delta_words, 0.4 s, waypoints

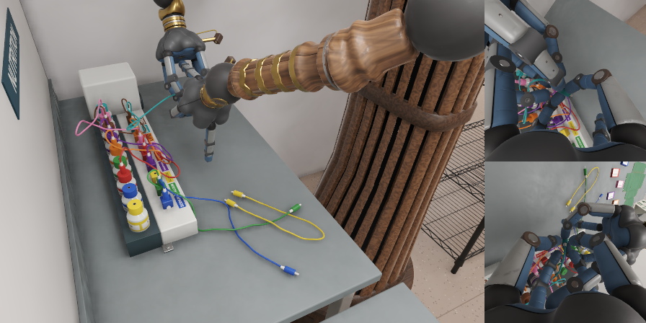R -132 488 873, 23 78 -58, -48 -43 -76, 27, tips 0 -23 179, 23 0 179, 0 23 179, -24 0 179. L -123 523 859, -32 65 69, 91 0 42, 7, tips 0 12 161, 129 0 171, 0 -14 161, -129 0 171. Base. Camera 1562, 0 63 78, 100 -1 0

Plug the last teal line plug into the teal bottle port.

R right 2 down 7 near 5 tipaway 0 close 17t500509500i492500500m500490500r508500500 L right 0 tipaway 0 close 7t501484487i500500500m498525479r500500500 B500500500
